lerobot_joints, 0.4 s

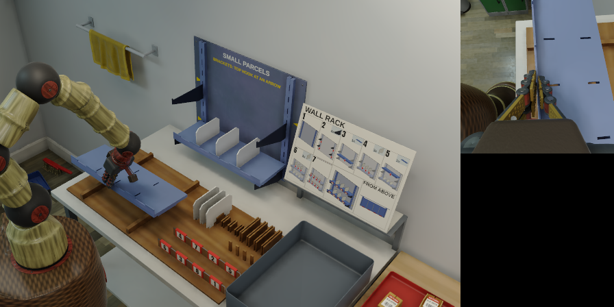R joints -24 -18 61 105 49 44 -130, 306 285 170, -22 48 -85, 91 40 -1, 4. Torso joints 259. Camera 93 -1260 1425, 33 73 -60, 91 -41 1
{"j1.pos": -24.3, "j2.pos": -18.1, "j3.pos": 61.3, "j4.pos": 104.9, "j5.pos": 49.3, "j6.pos": 43.8, "j7.pos": -129.5, "grip.pos": 3, "t1.pos": 258.6}

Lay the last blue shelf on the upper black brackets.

{"j1.pos": -18.1, "j2.pos": -14.9, "j3.pos": 53.9, "j4.pos": 98.7, "j5.pos": 41.5, "j6.pos": 52.7, "j7.pos": -124.9, "grip.pos": 0, "t1.pos": 258.7}
